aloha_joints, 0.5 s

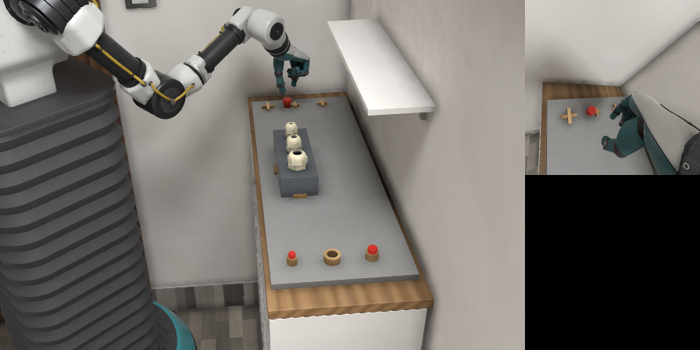R joints 33 -2 82 3 -78 -8, 607 -205 109, 0 -1 -100, 99 15 0, 21, tips 14 21 124, 16 72 125, 6 43 74, -10 40 66, -21 39 60. Torso joints 440. Base. Camera -474 -1275 796, 57 62 -54, 72 -69 -3
[0.570, -0.027, 1.435, 0.056, -1.359, -0.135, 0.22, 0.014, 0.021, 0.124, 0.016, 0.072, 0.125, 0.006, 0.043, 0.074, -0.010, 0.040, 0.066, -0.021, 0.039, 0.060, 0.440, 0.000, 0.000, 0.000]

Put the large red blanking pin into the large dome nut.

[0.706, -0.049, 1.113, 0.201, -1.210, -0.401, 0.22, 0.014, 0.021, 0.124, 0.015, 0.072, 0.125, 0.006, 0.043, 0.073, -0.010, 0.040, 0.066, -0.021, 0.039, 0.059, 0.440, 0.000, 0.000, 0.000]
